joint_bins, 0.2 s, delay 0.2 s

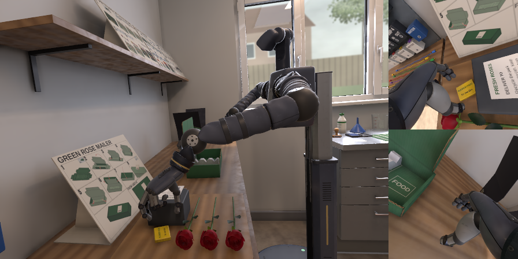R joints 19 97 -50 131 27 -37 73, 411 -378 103, 8 0 -100, 100 -1 8, 80, tips 15 -1 124, 21 94 125, 4 94 125, -12 94 122, -28 95 107. L joints 45 78 -58 74 70 -41 25, 538 616 86, 0 0 -100, -93 -37 0, 64, tips 15 -7 124, 23 -86 125, 7 -87 125, -10 -41 66, -21 -39 60. Torso joints 771. Base. Camera 340 1214 393, 15 -98 -13, -99 -14 -8

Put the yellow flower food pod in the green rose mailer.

128 128 128 128 129 128 127 212 128 128 128 128 128 128 128 128 128 128 128 128 128 128 128 126 119 127 118 125 133 127 170 128 128 128 128 128 128 128 128 128 128 128 128 128 128 128 128 128 128 128
